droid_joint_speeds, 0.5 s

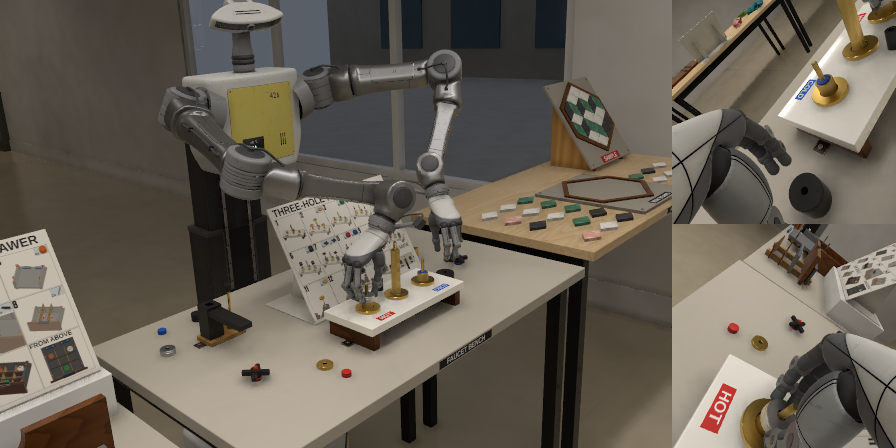R joints 72 27 -83 81 68 -110 165, 665 -139 98, 0 1 -100, -10 -99 -1, 25, tips 15 29 134, 26 70 135, 6 70 135, -11 47 60. L joints 86 61 -129 112 2 -28 112, 598 213 86, 0 0 -100, -91 41 0, 61, tips 12 -12 134, 25 -90 135, 7 -90 135, -11 -43 71. Torso joints 806. Base. Camera 1693 -1121 717, -72 63 -30, 67 74 -6

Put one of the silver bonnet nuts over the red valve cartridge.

[0.00, 0.00, 0.00, 0.00, 0.00, 0.00, 0.00, 0.73, 0.000, -0.078, 0.032, 0.007, 0.046, 0.015, -0.001, 0.036, 0.016, 0.000, 0.000, 0.000, 0.00, 0.00, 0.00, 0.00, 0.00, 0.00, 0.00, 0.41, 0.000, 0.000, 0.000, 0.000, 0.000, 0.000, 0.000, 0.000, 0.000, 0.000, 0.000, 0.000, 0.000, 0.000, 0.000, 0.000]
